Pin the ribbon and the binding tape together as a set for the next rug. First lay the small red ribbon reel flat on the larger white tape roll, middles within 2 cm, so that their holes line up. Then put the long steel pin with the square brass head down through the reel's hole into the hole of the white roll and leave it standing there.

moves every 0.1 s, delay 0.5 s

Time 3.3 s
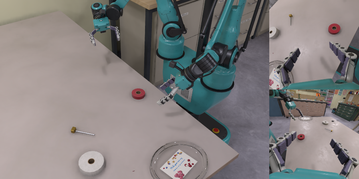C540 R462681561526529408404511476116e519598607 L527704484437577509519504598104e612592539

L477522539501500494500
L485522525501500496500
L492515513
hold
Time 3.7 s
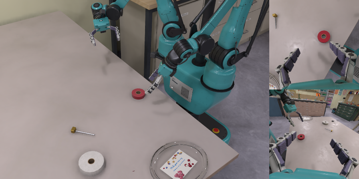C540 R462681561526529408404511476116e519598607 L516707503448585508520502598104e619593538

hold
hold
hold
hold
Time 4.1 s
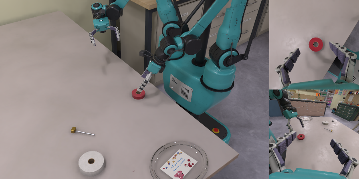C540 R461682561526529408404511476116e519598607 L507714517455589508520501598104e607591530

hold
L502498499
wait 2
L502498500
hold
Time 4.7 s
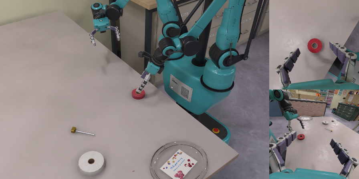C540 R462681562526529408404511476116e519598607 L506717519456589509520500598104e603591529

L501498500
hold
L501499500
L500504500
L498510500
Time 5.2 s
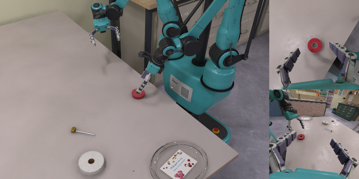C540 R462681561526529408404511476116e519598607 L506716518456589509520500598104e604591529

L496518500500501499500
L495524500
L495526501
L497524501
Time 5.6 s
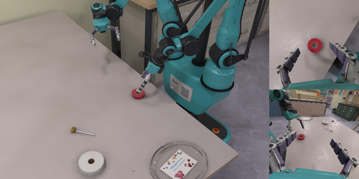C540 R462681561526529408404511476116e519598607 L506716518456589509520500598104e604591529

L499519501
R502498500 L500513500
L500507500
hold
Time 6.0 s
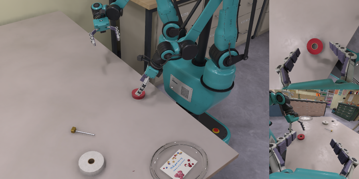C540 R462681561526529408404511476116e519598607 L505723518456589509521500598104e595592527

L501500500
L501499500500500500460
L501499500500500500460
L501499500500500500460
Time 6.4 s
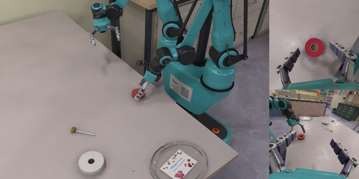C540 R462681561526529408404511476116e519598607 L504729519456589509521500598104e583594525

hold
L501498500500500500460
L501499500500500501490
L501499500500500501490
L501499500500500500490
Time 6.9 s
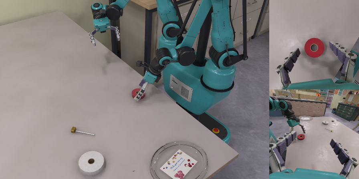C540 R462681562526529408404511476116e519598607 L504730519456590509521500598103e582595524

hold
hold
hold
hold
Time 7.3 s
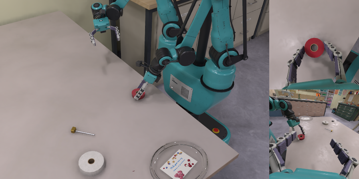C540 R462681562526529408404511476116e519598607 L504730519457590509521500598070e582595524

hold
L501488498
L499477494500499500500
L495463483500497501500
L490455470500494501500
L484456453500491501500
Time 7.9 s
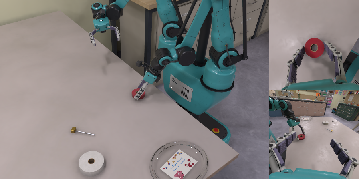C540 R462681562526529408404511476116e519598607 L504730519457590509521500598070e582595524

L479461441500489501500
L475471432500487501500
L473478427499486501500
L473485425499486501500
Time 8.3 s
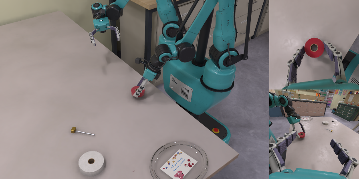C540 R462681562526529408404511476116e519598607 L502723516457590509519500598070e589593526

L472490423499485501500
L472494423499485500500
L472497422499485500500
L472500422499485500500
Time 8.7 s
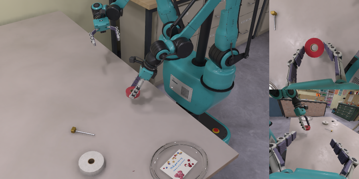C540 R462681562526529408404511476116e519598607 L496711498456590504508499600070e597592526

L473502423499485501500
L473505423499486501500
L473506424499487501500
L474508428499488500500
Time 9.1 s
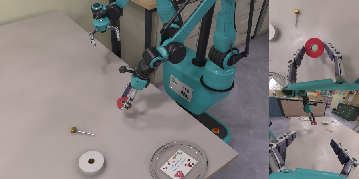C540 R462681561526529408404511476116e519598607 L487708473456590497492499600070e589594520

L477508434499490500500
L482507447499492500500
L487505461
L492503477499497501500
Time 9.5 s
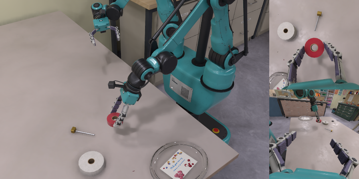C540 R462681561526529408404511476116e519598607 L477709449457590490476499597070e578599509

L497501488
hold
hold
hold
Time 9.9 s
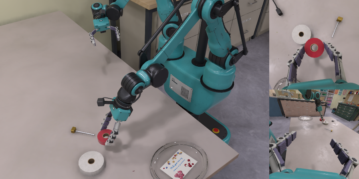C540 R462681561526529408404511476116e519598607 L470712428459590486466499594070e568606498

hold
L496499495
L490499488
L481502476
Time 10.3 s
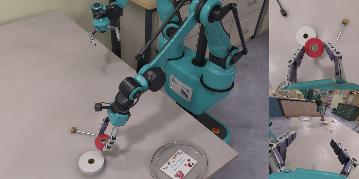C540 R462681561526529408404511476116e519598607 L469713424458590484464500593070e566609495

L475505468
L474511467
L478516472
L485518481
L492517489
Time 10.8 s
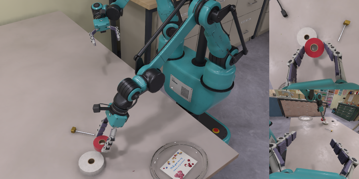C540 R462681562526529408404511476116e519598607 L467713422458590484464500593070e565610494

L497514495
L499510498500499500530
L500506500
hold
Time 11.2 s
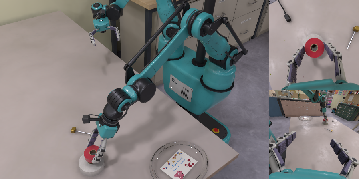C540 R462681561526529408404511476116e519598607 L459717412459590485465500594070e558619487

hold
hold
hold
hold
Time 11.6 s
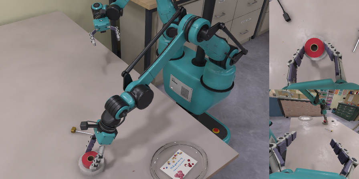C540 R462681561526529408404511476116e519598607 L457722410458590484464500593072e555623484

hold
L503489500
L504478501500501500500
L504462505500503499500
L502451511500506497500
L494449524500510494500
L485455537500514491460
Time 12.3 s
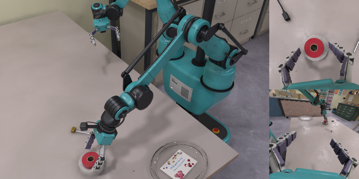C540 R462681561526529408404511476116e519598607 L457723410459590484464500593100e555624484

L476470549500517489500
L470483555500519488500
L467495557501520487500
L466503557501521487500
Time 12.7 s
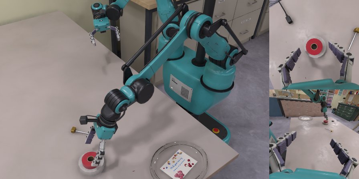C540 R462681561526529408404511476116e519598607 L458713411459590485466500594100e558620487

L466510557501521487500
L466515556501520487500
L469522551501518489500
L474526544501516490500
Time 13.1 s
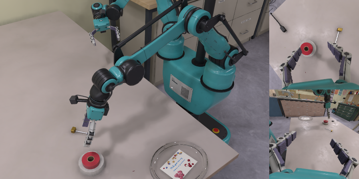C540 R462681561526529408404511476116e519598607 L451702425468594492483503599085e555618492

L482527531501512493500
L489524519500508495500
L496516508500504498500
hold
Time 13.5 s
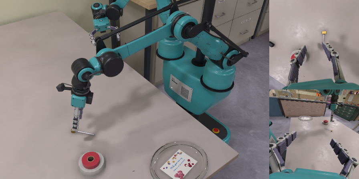C540 R462681561526529408404511476116e519598607 L439705443481598498507503600060e544627495

hold
hold
L501498500
hold
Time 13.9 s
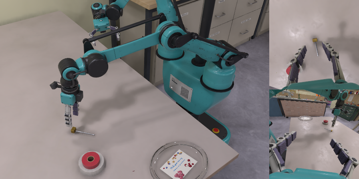C540 R462681562526529408404511476116e519598607 L432713455491600501522501598060e535638498

L501501500
L500507500
L499515501501501500500
L498523501
L498526501
L499526500
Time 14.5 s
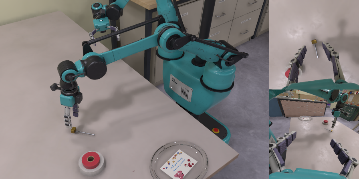C540 R462681562526529408404511476116e519598607 L431716455492600501524501597060e534639498

L500522500
L500517500
L501511500
hold
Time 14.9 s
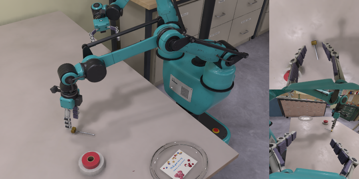C540 R462681561526529408404511476116e519598607 L431720456492600502524500597060e533641498

hold
hold
L501498500500501500460
L501498500500501500460
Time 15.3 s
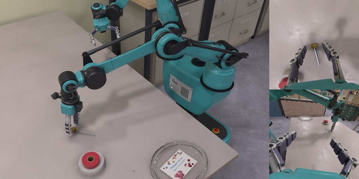C540 R462681561526529408404511476116e519598607 L430728456492600502524500597060e532645497

L501498500500500500460
L501498500500500500460
L501498500500500500465
hold
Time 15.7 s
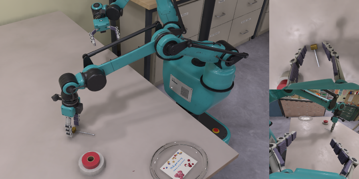C540 R462681562526529408404511476116e519598607 L430730456492600502524500597060e531646497

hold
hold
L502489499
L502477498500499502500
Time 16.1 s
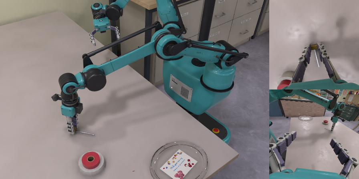C540 R462681562526529408404511476116e519598607 L430730456492600502525500597023e531646497

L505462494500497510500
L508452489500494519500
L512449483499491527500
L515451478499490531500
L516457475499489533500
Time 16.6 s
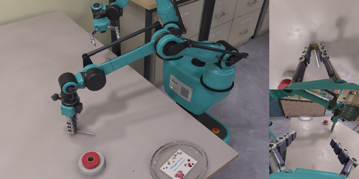C540 R462681561526529408404511476116e519598607 L430729456492600502525500597023e531646497

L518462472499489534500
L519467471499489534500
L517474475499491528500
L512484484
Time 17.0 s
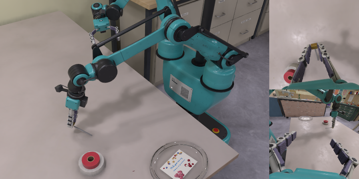C540 R462681561527529408404511476116e519598607 L431716453476597501520504598024e540630498

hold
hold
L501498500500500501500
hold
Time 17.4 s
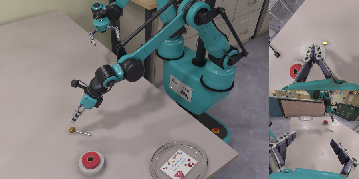C540 R462681562526529408404511476116e519598607 L436704444442582495505510599000e556613499

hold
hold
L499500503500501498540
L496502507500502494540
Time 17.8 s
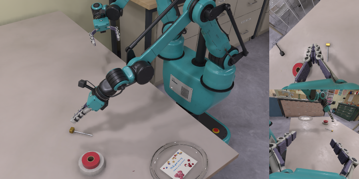C540 R462681561526529408404511476116e519598607 L439700440431572491499511599000e561610499

L492505513500503489540
L489507516501505484540
L488509518501506481537
L488510518501507479500
L488511517500507478500
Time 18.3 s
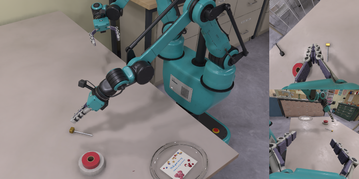C540 R462681561526529408404511476116e519598607 L439701441432573491499511599000e561610499

L489511517500507477500
L490512516500506477500
L491514516501506478500
L492516513501506479500
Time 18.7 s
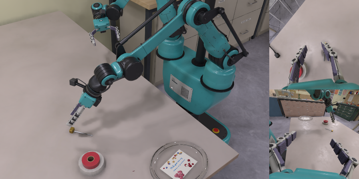C540 R462681561526529408404511476116e519598607 L435704446445583496506509599061e556613500

L494517511501506481500
L496516508500505485500
L499513506500504490500
L501508503500502494500
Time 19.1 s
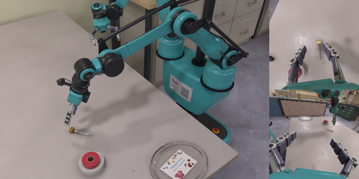C540 R462681561526529408404511476116e519598607 L431707451465594499515507599061e546623499

hold
L501500500
hold
hold
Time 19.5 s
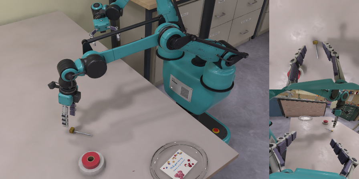C540 R462682561526529408404511476116e519598607 L428714455488599502523501597061e534639497

L501504500
L501511500500501500500
L501520500500502500500
L501526500500503500500
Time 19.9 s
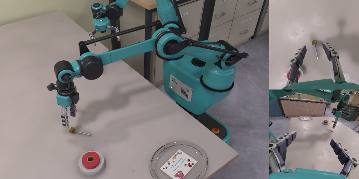C540 R462681562526529408404511476116e519598607 L428715455492600502524500597061e532645497

L502528500
L502525500500502500500
L501519500
L501514500
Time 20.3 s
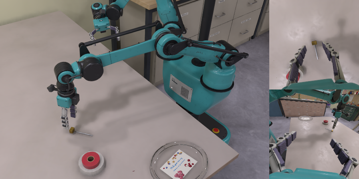C540 R462681562526529408404511476116e519598607 L428718455492600502525500597061e531645497

hold
hold
hold
L501499500500500500460
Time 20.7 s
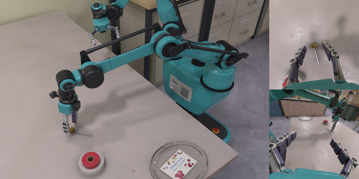C540 R462681561526529408404511476116e519598607 L428726455492600502527500596061e531647497

L501499500500500500460
L501499500500500500460
L502498500500500500460
L502498500500500500465
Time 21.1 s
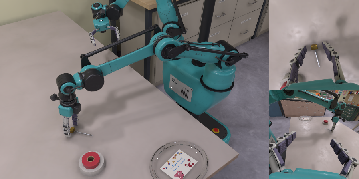C540 R462681561526529408404511476116e519598607 L428730455492600502528500596061e530649496

hold
hold
hold
hold
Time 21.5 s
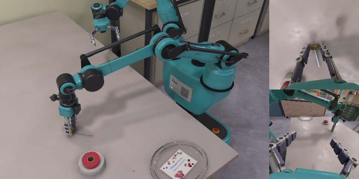C540 R462681561526529408404511476116e519598607 L428730455493600502528500596024e530649496

hold
L501488499500500501500
L502477498500499503500
L505462493500497510500
L508452489499494519500
L512448483499491527500
